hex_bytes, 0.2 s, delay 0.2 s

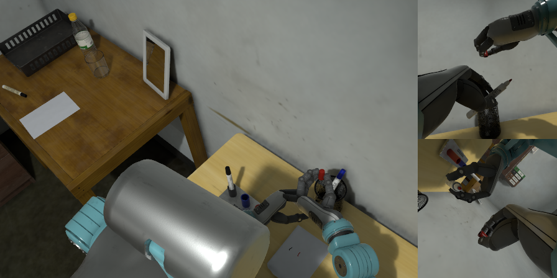R 135 840 518, 35 2 94, -94 2 35, 9, tips 15 34 125, 21 58 125, 5 57 126. L 102 964 498, 87 49 2, -37 68 -63, 11, tips 15 -33 124, 21 -59 125, 4 -59 125. Base. Camera 1836, -12 78 62, 99 16 0

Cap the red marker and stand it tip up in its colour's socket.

800800800800800800FFF80080080080080080080080080084C78080B85E98C58DFFF800800800800800800800800800800800800
